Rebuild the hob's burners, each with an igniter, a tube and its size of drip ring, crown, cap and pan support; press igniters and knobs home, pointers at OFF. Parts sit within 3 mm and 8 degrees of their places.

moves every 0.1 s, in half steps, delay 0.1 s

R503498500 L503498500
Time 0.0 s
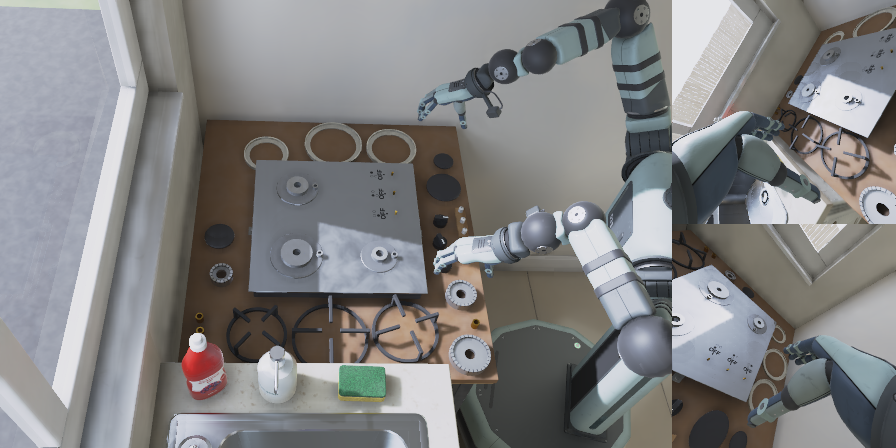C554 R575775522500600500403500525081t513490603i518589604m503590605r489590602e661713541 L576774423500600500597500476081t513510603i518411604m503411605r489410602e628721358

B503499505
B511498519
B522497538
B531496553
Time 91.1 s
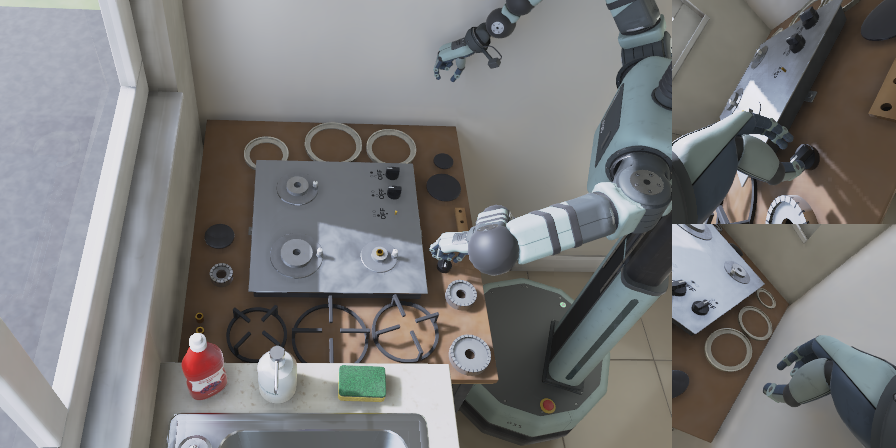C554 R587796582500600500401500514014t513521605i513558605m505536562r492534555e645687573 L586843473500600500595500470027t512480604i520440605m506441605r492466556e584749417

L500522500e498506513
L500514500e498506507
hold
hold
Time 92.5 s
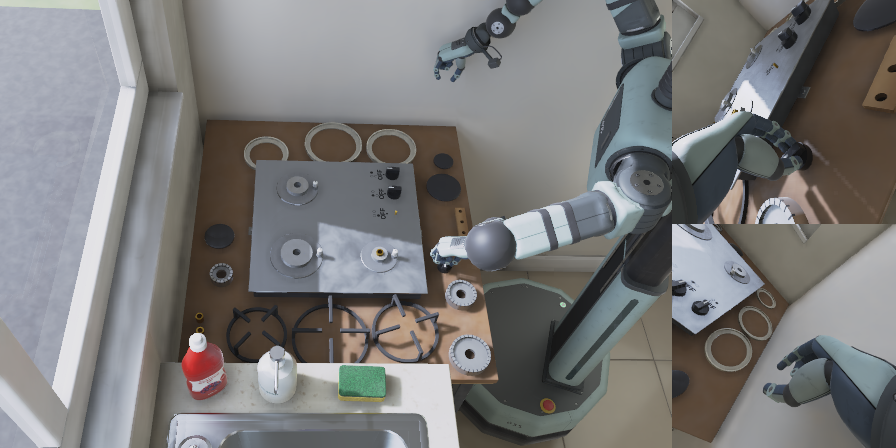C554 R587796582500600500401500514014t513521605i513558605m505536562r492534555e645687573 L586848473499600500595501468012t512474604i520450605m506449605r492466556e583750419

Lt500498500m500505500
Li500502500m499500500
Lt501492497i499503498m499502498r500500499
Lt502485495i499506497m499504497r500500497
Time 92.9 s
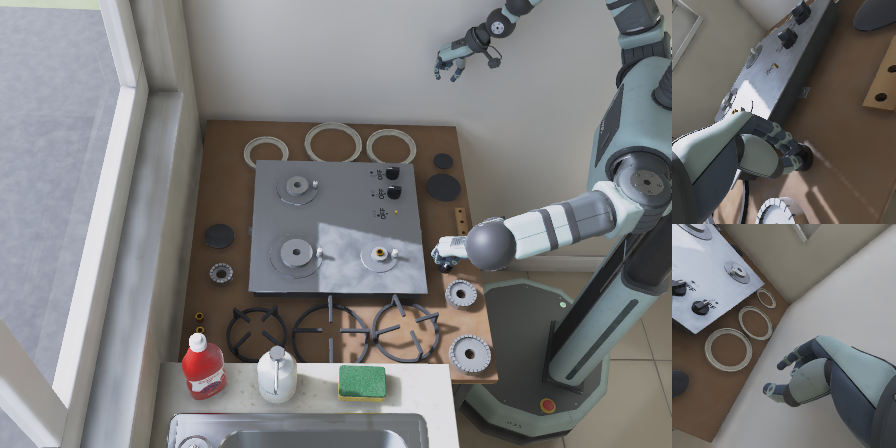C554 R587796582500600500401500514014t513521605i513558605m505536562r492534555e645687573 L586847473499600500595501468010t512474605i520452606m505451605r492466556e583750419

Lt502482493i498508496m500507496
Lt502484494m500507497
Lr500500498
Lt502485495r500500498
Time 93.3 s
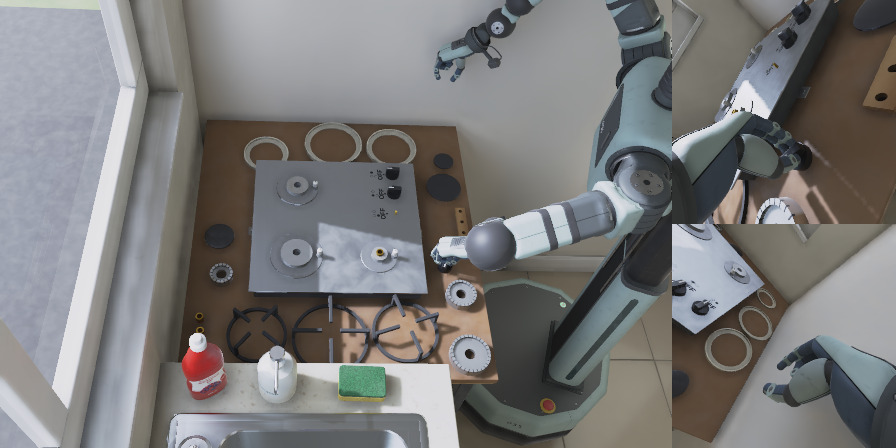C554 R587796582500600500401500514014t513521605i513558605m505536562r492534555e645687573 L586848473499600500595501468007t512471604i520452605m506451604r492466553e583750419

Li499509497r500500498
hold
L502498499r500500498
L502488499
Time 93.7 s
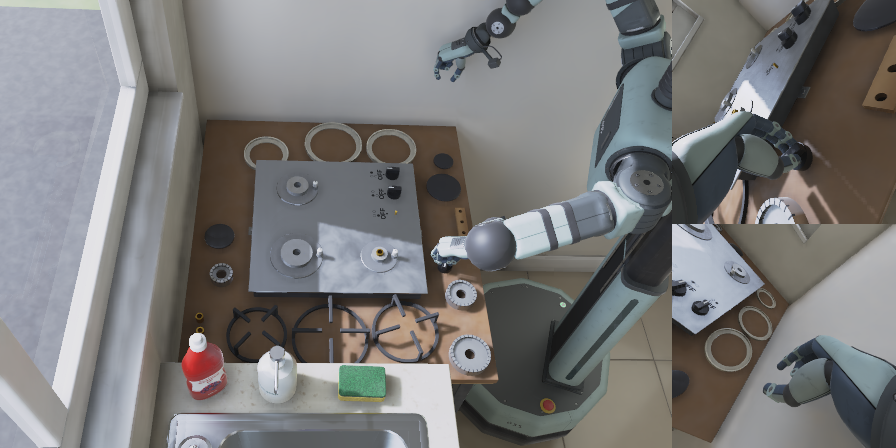C554 R587796582500600500401500514014t513521605i513558605m505536562r492534555e645687573 L586848473499600500595501468007t512471604i521452605m506451605r492466551e583750419

L502474499500502500500
L501458502500506500500r500499498
L497446505500516500500
L481434518500536500500e511438464
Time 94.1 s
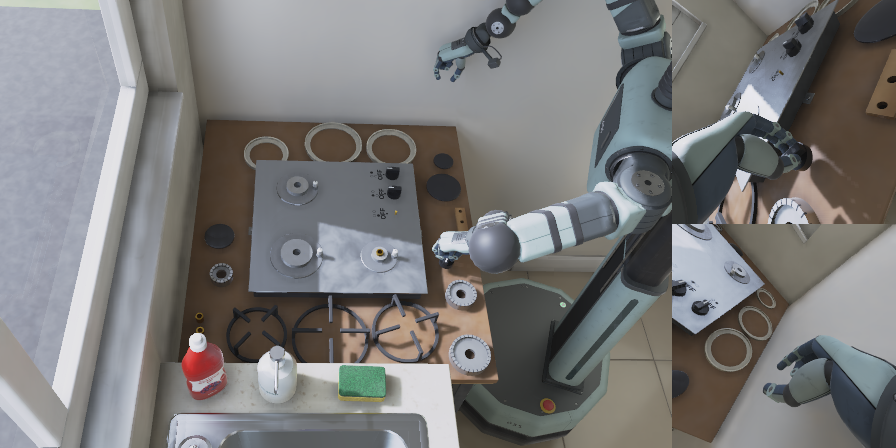C554 R587796582500600500401500514014t513521605i513558605m505536562r492534555e645687573 L586841474500600500594500465007t512471604i521453605m506451605r492466548e584747416

L463426537500558500500e518430459
L448442553500572500500r500499499e515442474
L438462563500580500500e501460507
L433474570500582500500e489472533
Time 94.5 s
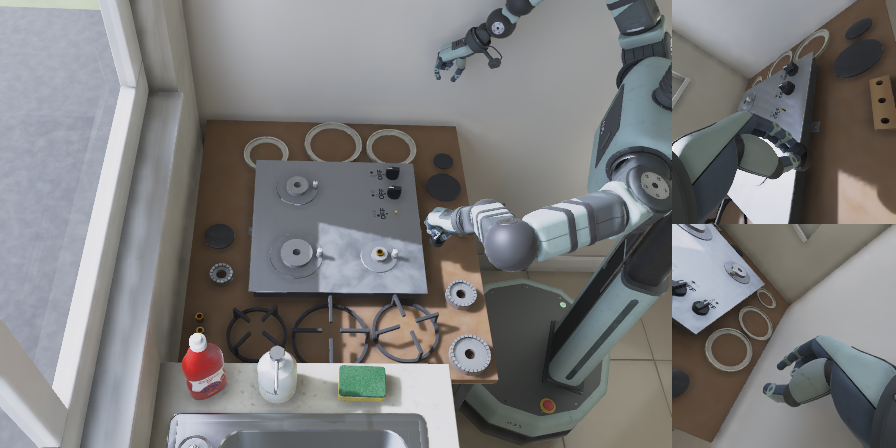C554 R587796582500600500401500514014t513521605i513558605m505536562r492534555e645687573 L577828482500600500570500428007t512471604i521453605m506451605r492465547e587734410

L432478571502582499500
L433480570502574499500
L438482569500564500500
L453492556500544500500
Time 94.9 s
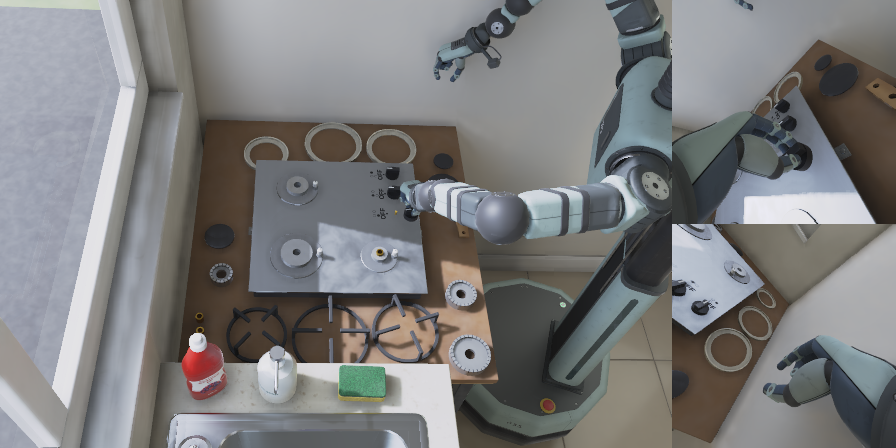C554 R586796582500600500401500514014t513521605i513558605m505536562r492534555e645687573 L561824497500600500520500402007t512471604i521453605m506451605r492464547e584729420

L467500538500524500500
L484506519500510500500
L497508503
L502508496
